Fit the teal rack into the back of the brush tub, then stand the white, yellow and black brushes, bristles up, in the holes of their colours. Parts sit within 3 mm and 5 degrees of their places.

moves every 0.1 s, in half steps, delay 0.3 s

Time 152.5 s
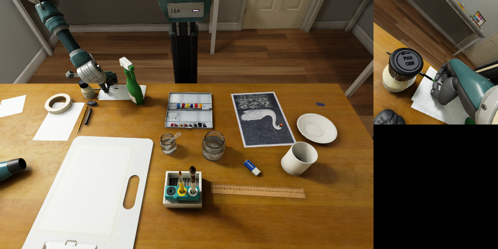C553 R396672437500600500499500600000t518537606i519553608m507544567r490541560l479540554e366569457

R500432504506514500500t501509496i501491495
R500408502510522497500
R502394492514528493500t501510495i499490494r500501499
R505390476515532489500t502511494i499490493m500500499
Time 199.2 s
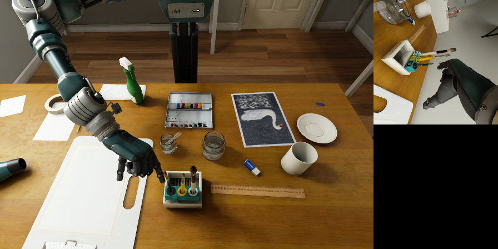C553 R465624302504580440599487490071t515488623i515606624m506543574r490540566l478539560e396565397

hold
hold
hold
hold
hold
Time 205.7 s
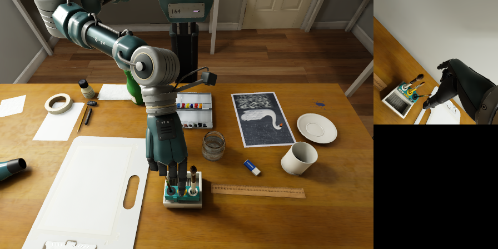C553 R492604301498600494520495402071t515488623i515606624m506543574r490540566l478539560e425555381

R502498504500500498500
hold
R502500502500500500500
R502500502
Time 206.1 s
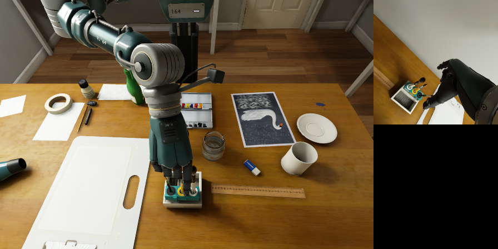C553 R494603300500600500519500402071t515488623i515606624m506543574r490540566l478539560e427555381

hold
hold
hold
hold
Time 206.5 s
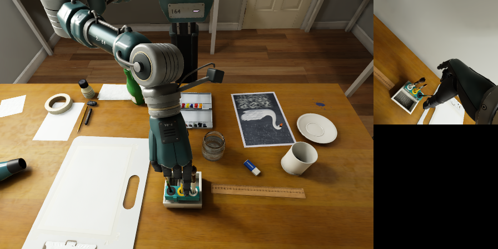C553 R494603300500600500519500402071t515488623i515606624m506543574r490540566l478539560e427555381

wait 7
Rt500506502i500494502
Rt500512502i500487502
Rt500515501i500484501
Ri500488500
Rt500508499i500490499
Rt500510500i500488500
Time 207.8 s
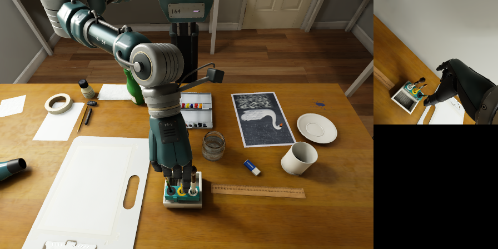C553 R494603300500600500519500402053t516499625i515592626m506543574r490540566l478539560e427555381

Rt500513500i500488500
Rt500512500i500488500
Rt500510500i500488500
Rt500509500i500495500
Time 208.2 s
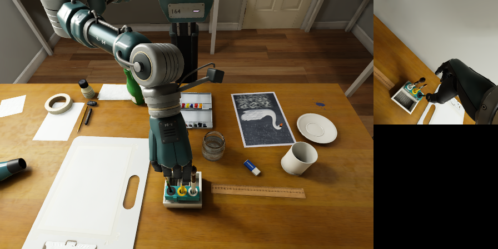C553 R494603300500600500519500402033t516512625i515578625m506543574r490540566l478539560e427555381

Rt500509500i500495500
Rt500501499i500496499
Rt499500500i499499500
Rt499500500
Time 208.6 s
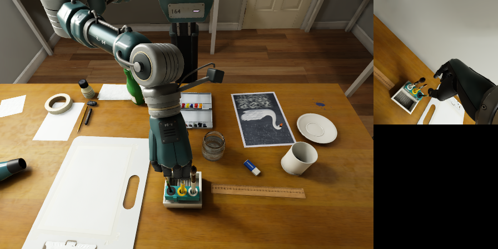C553 R494603300500600500519500402017t515524625i516569625m506543574r490540566l478539560e427555381

Rt500506499i500496499m500500499r500500499l501500499
Rt500503500i500498500m500500501r500499500l501500500
Rt500502500i500498500m500500501r500499500
Rt500499501i500501501
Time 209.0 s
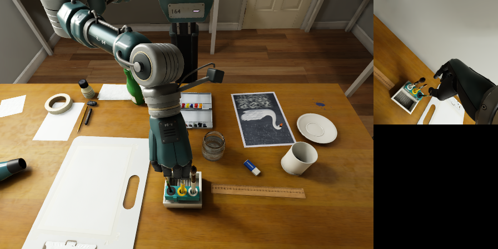C553 R494603300500600500519500402014t515526624i515566625m506543574r490541566l479539560e427555381

Rt500502500i500498500
Rt500501500i499500500r500501500
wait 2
R502506502502500496500
R502514502504500492500
R500522500505500490500
R500524500505498488500e494516500
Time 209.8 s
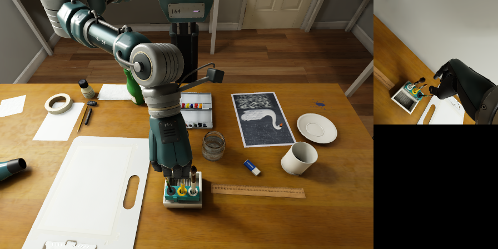C553 R494603300501600500519500402011t515528624i515566626m506543574r490540566l479539560e427556381

R502524500505498488500
R502524502503500490500
R502526502
R500526502
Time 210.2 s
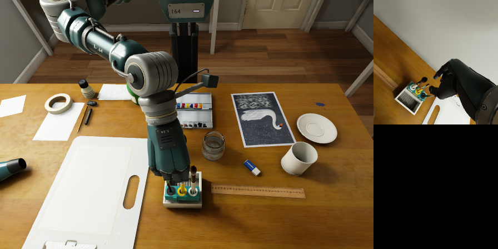C553 R494608300509600504520502402011t515528624i515566626m506543574r490540566l479539560e425559381

R500526504
R500524504
R500522504
R500520502
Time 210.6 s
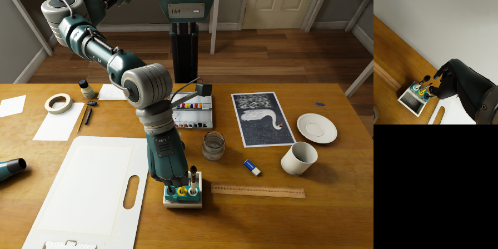C553 R494613300512599505520503402011t515528624i515566626m506543574r490540566l479539560e424563381

R502514502
R502510502
hold
R500502504
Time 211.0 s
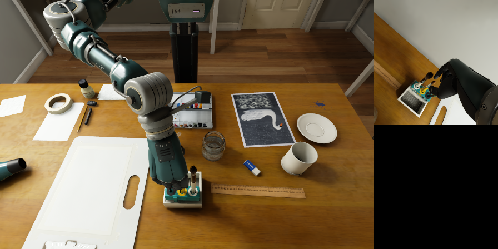C553 R493618300512599505520503402011t515528624i515566626m506543574r490540566l479539560e424565381

hold
hold
hold
hold
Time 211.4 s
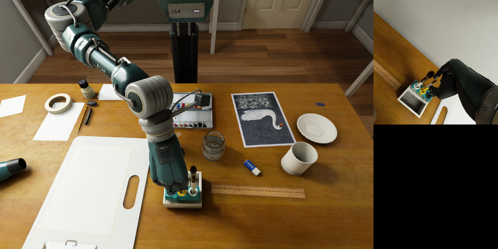C553 R493619300512599505520503402011t515528624i515566626m506543574r490540566l479539560e424565381

R500500504
hold
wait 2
Rt500503500i501497500
Rt500505500i501494500
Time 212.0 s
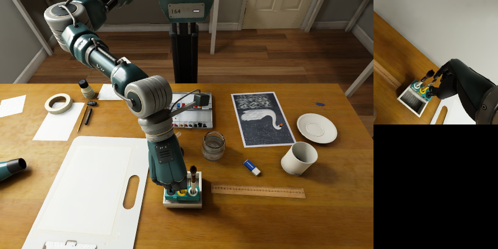C553 R493619300512599505520503402011t515529624i515565626m506543574r490540566l479539560e424566381

hold
Rt500505500i500494500
Rt500504500i500494500
Rt500504500i501494500
Rt500504500i501494500
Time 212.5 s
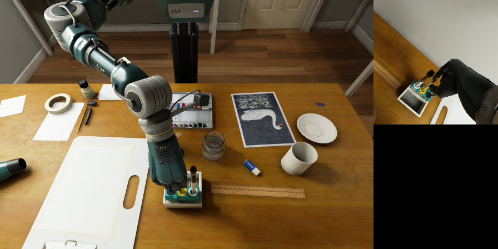C553 R493619300512599505520503402003t515534624i516559626m506543574r490540566l479539560e424566381

Rt500502499i501497499
Rt500504498i500495497m500500498r500500498l500500498
Rm500500497r500500497
Rt501508498i501495498m500500497l500500497
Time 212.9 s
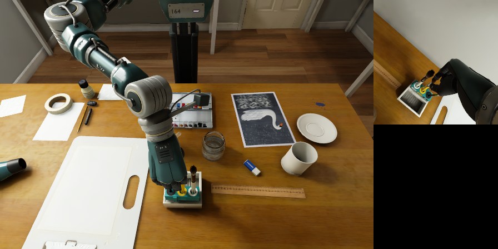C553 R493619300512599505520503402000t515536625i516555627m506543574r490540566l479539560e424566381

Rt500505500m500500497r500500497
Rm500500497l500501498
Rt500501501i500499501m500500503r500500503l500500503
Rt500501500
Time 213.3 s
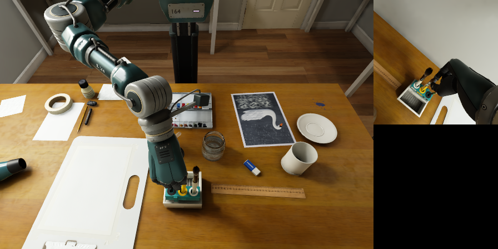C553 R493619300512599505520503402000t515540624i517552625m506543571r490540563l479539557e424566381

Rt500504499i500496499m500500502r500500502l500499501
Rt501505498i501495498m500501498r500501498l500500498
Rm500500497r500500497
Rm500500497r500500497l501501498
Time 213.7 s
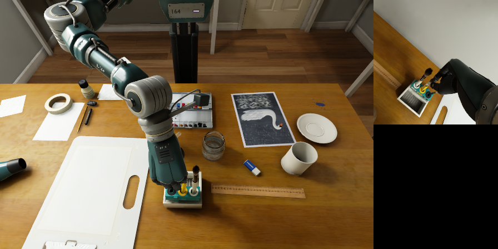C553 R493619300512599505520503402000t515540625i517552626m506543573r490540565l479539559e424566381

Ri500496499r500500498
Rm500500498l500500498
Rl500500499
R500498502
Rr499501499
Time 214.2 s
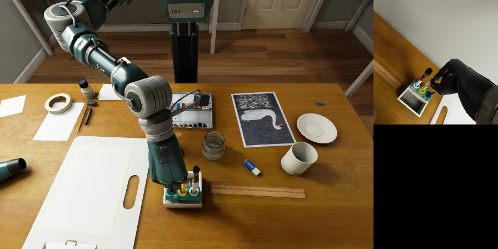C553 R493619300512599505520503402000t515540624i517552625m506543569r490541562l479540556e424566381

R498498502
hold
R498498502
hold
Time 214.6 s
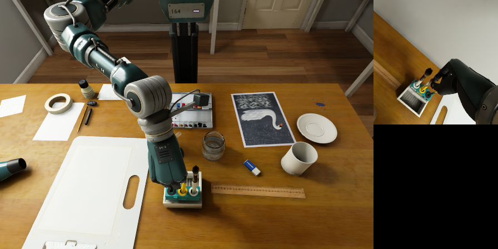C553 R493619300512599505520503402000t515540624i517551626m506543568r490541561l479540555e424566381

R498500502
hold
R498498502
Rt501504499
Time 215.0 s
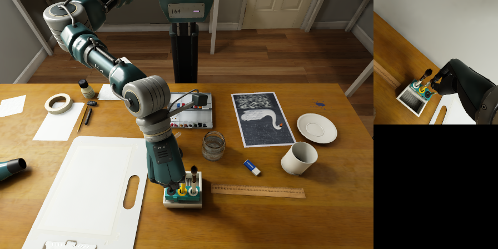C553 R492619300512599505520503402000t515540624i517551626m506543568r490541561l479540555e423566382

R500498502t501499500i500501500m500500502r500500502l500500501
Rt500492500i499509500m500500504r500498503l500499503
Rt500489500i498516501m500500505r500499505l500499504
Ri499512500r500499503l501499503
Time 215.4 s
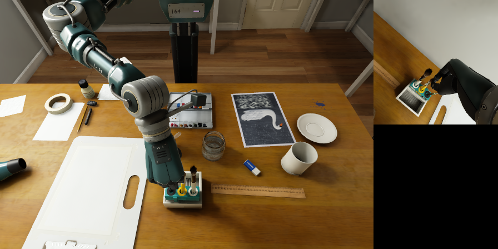C553 R491619300512599505520503402000t515540624i517552626m506543569r490541561l479540555e423566382

Rm500500502r500500502
hold
hold
hold
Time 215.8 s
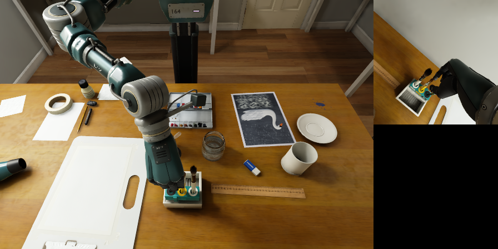C553 R491619300512599505520503402010t515529624i516565626m506543574r490540565l479539559e423566382

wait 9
R506498504500502498500
R512496503500504496500
R518494505498504496500
R520494505498506496500
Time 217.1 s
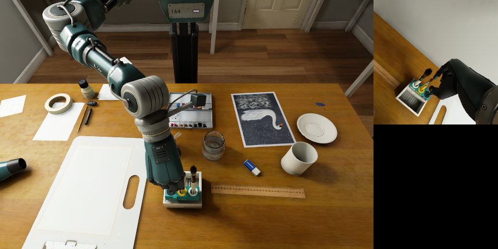C553 R492619300513599505519503402011t515529624i516565625m506543574r490540566l479539559e423566382

R516494505498506496500
R514496505500504496500
R508496506500502498500
R506498504
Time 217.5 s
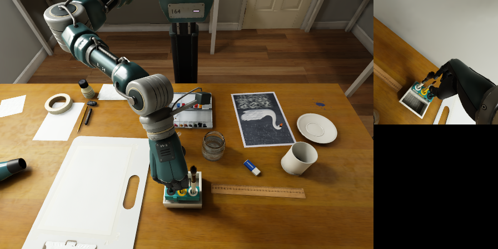C553 R495618301516599503515501401011t515529624i516565625m506543574r490540566l479539559e424566381

R502498502498502500500
hold
R502500502500500500500
hold
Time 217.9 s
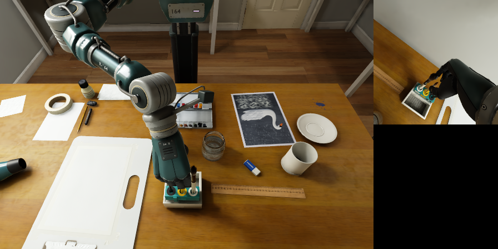C553 R496618301517598503514500401011t515529624i516565625m506543574r490540566l479539559e424566381

hold
Rt500503500i500497500
Rt500505500i500495500
Ri500495500
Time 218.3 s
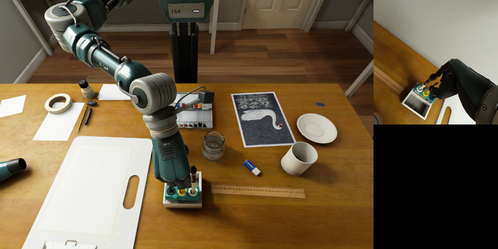C553 R496618301517598503514500401011t515529624i516565625m506543574r490540566l479539559e424566381

Rt500504500i500495500
Rt500504500i500495500
Rt500504500i501495500
Rt500504500i501494500
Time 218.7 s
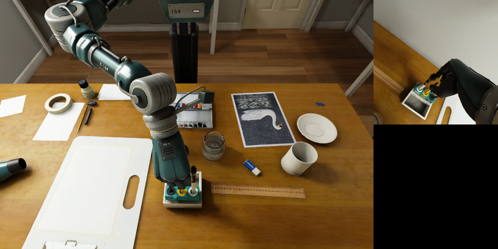C553 R496618301517598503514501401003t515534624i516560626m506543574r490540566l479539559e424566381

Rt500504500i501494500
Rt500504500
Rt500504500
Rt500502499i500497499
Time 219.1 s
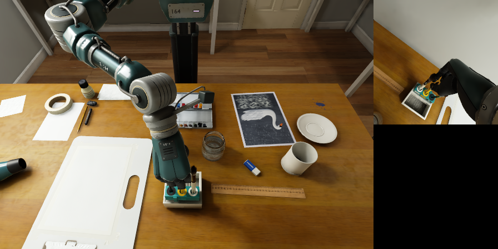C553 R496618301517598503514501401000t515538624i517553626m506543574r490540566l479539559e424566381

Rt500505498i500495498m500500498r500501498l500501499
Rm500500497r500500497l500500498
Rt500505499i500498499m500500497r500500497l500500498
R500498504i500499500r500500499l500500499
R498498504t500505499i501500500
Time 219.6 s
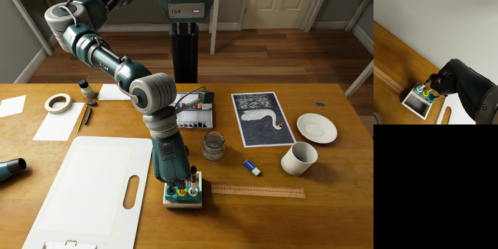C553 R496618301517598503514501401000t515538625i517549625m506543573r490540565l479539559e424566381

R498498504t500504499i500501500m500500501r500500501
R498498502l501500501
R498498502t500503499i499501500m500500502r500500501
R498500502i500501500r500500501
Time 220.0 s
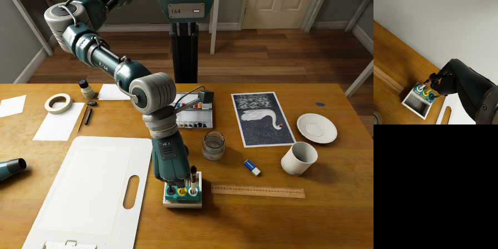C553 R496618301517598503514500401000t515539625i517550625m506543571r490540563l478539557e423566381

R498500504r500500501l500500501
R496500502r500500501
R496498502
R498498502
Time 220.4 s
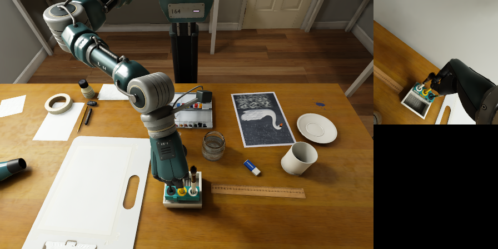C553 R495618301517598503514500401000t514538625i517549625m506543573r490540564l479539558e423566382

R498498502
Re500492500
R500500502498502500500t501504499i500501500
hold
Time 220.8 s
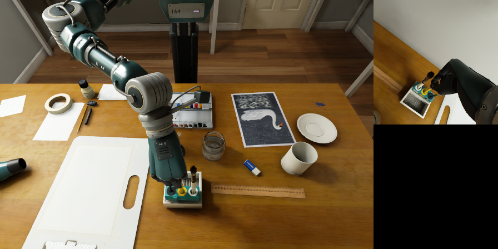C553 R494617301517598503514500401000t514538625i517549625m506543573r490540565l479539559e422566382

R502498504500500500500
Rt501505499i499500500
hold
hold
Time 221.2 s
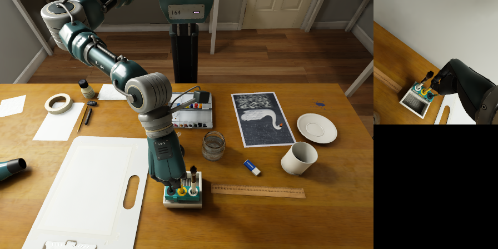C553 R494618301517598502513500401000t514538625i517549625m506543573r490540565l479539559e422565382

Rt501506498i500497499
Rm500500499r500500499l500500499
Rm500500498r500501498l500500498
Rt502506499i501496499m500500497
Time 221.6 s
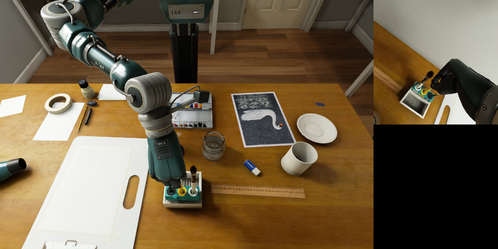C553 R494618301517598502513500401000t514539625i517550625m506543573r490540565l478539559e422565382

Rt501506499r500501498l501501498
Ri501497499m500500498r500500498
Rt501504498i500498499m500500499r500500499
Rt501505498i500496499
Rr500500499
Rm500500499l500500499
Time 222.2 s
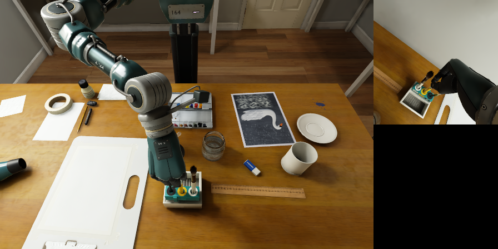C553 R494618301517598502513500401000t514540625i517551626m506543569r490541562l479540556e422565382

R502498504
R504500506
Ri501496499
R504500504
R506498502t501504498
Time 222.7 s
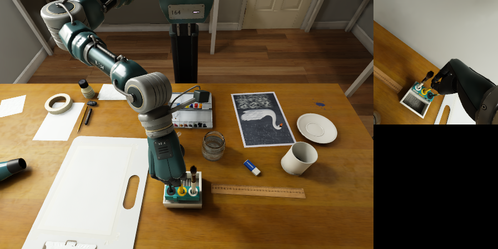C553 R494618301517598502513500401000t514540624i517551626m506543568r490541561l479540555e422565382

R506496502
R506494502i501497499
R504488502
R502482502t501504499
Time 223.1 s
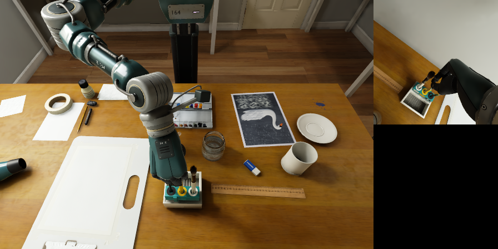C553 R495618301517598502513500401000t514540624i517551625m506543568r490541561l479540555e422565382

R502474502
R502468504t501504499i500499500
R502466504t501504499i500500499m500500501
R498468502t501505498i500499499l500500501
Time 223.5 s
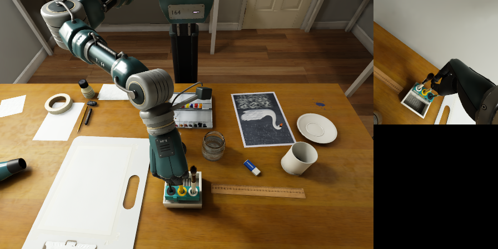C553 R495614301517598502513500401000t514539624i518549625m506543568r490541561l479540555e423563382

R498480502l501500500
R500490502m500500499
hold
hold
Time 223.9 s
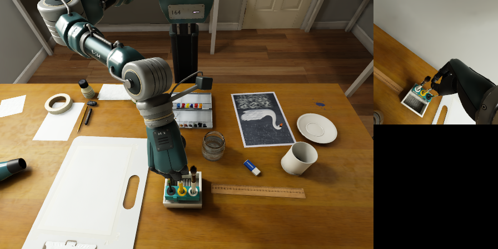C553 R494608301517598502514500401000t514540623i518551625m506543569r490541561l479540555e422561382

hold
R494498504500510502500
R486498505500522504500
R478496505498530504500
R476496505500536504500e504480500
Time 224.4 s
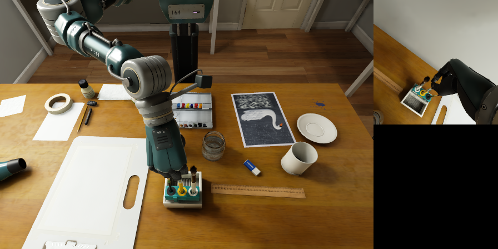C553 R494608301517598502513500401000t514540623i518551625m506543568r490541561l479540555e422560382

R474498507500538504500e504482500
R476500507500538506500
R474504507500538506500t500503499
R474502505500538506500
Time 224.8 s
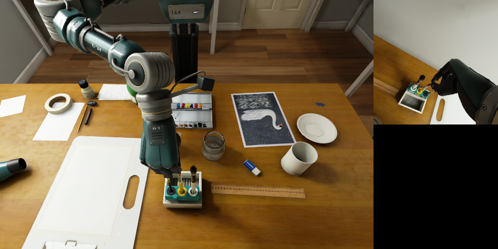C553 R489608302515599499490501401000t514540623i518551625m506543568r490541561l479540555e422557382

R474502507500538506500t501503499
R476504507500538504500i500498499
R478506505502534504500
R480510505502528504500
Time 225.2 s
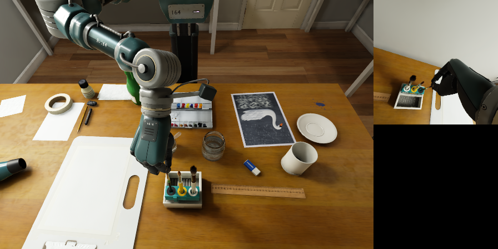C553 R483608303511599496463500407000t514540623i518551625m506543568r490541561l479540555e424556382

R488514505500518504500e514502495
R496522504500510502500e510502497
R500526502e506512498
R504532502e508520496
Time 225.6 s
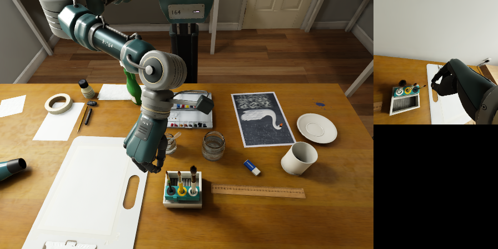C553 R478610304508600495443500418000t514540623i517552625m506543568r490541561l479540555e426556381

R506532500
R506528500
R504520500
R504516502
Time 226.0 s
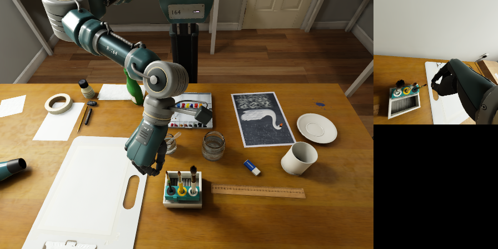C553 R478617304507600495440500420000t514540623i517552625m506543568r490541561l479540555e427559380

R504510502
R504506502
hold
hold
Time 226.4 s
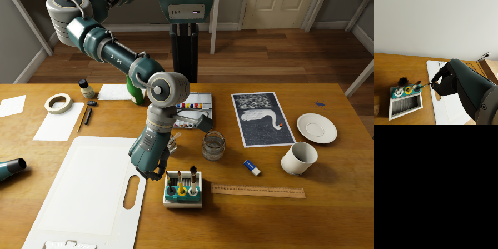C553 R479621303507600495440500420000t514540623i517552625m506543568r490541561l479540555e428561380

hold
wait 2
R500498504500508498500
R500496506502518494500
R500498508504526492500
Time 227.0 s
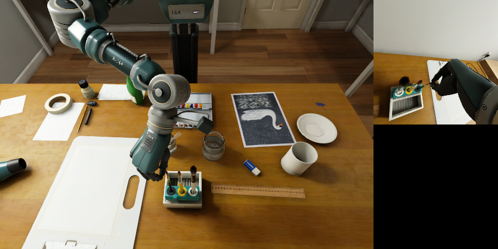C553 R479621303507600495440500420000t514540623i517552625m506543568r490541561l479540555e428561380

R498498508503530490500
R501498512503532490500
R501496512503534490500
R505496512503534490500e518498497
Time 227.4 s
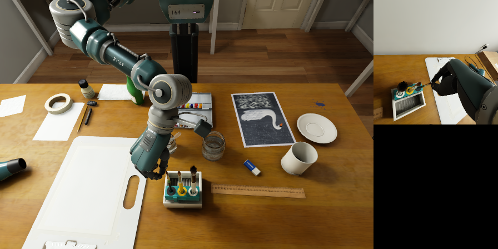C553 R479621304512599495428505431000t514540623i517552625m506543568r490541561l479540555e430562380

R507496512505534488500
R509496510505534488500
R508498508503534490500
R508498506503532490500
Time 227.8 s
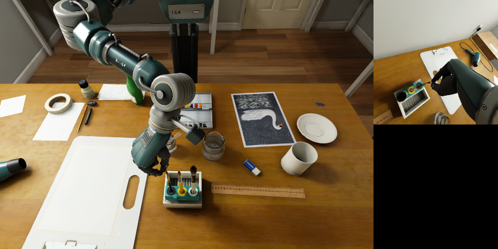C553 R480621306519598494414514451000t514540623i517552625m506543568r490541561l479540555e432562379

R508498504503530490500i501497499
R504498504504524492500
R504498504502518494500
hold
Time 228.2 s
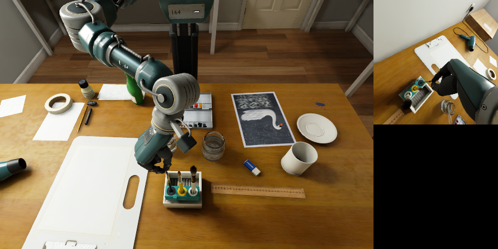C553 R481620307526596492407523473000t514540623i518552625m506543568r490541561l479540555e436564378

hold
hold
hold
R502498502
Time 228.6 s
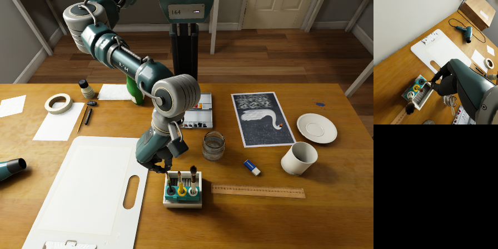C553 R482620307528596491405525480000t514540623i518552625m506543568r490541561l479540555e437565378

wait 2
R502498500
R502498498
R504498496
R504500496
R502500498
R502500498
R502498498
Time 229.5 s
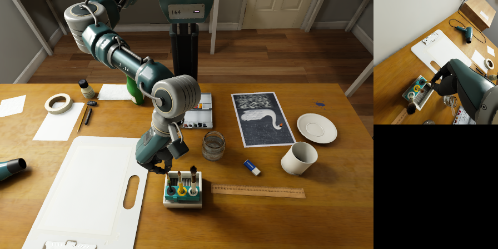C553 R482620306528596491405525480000t514540623i518552625m506543568r490541561l479540555e438565378

R502498498
R502498498i500497499
hold
R502498500
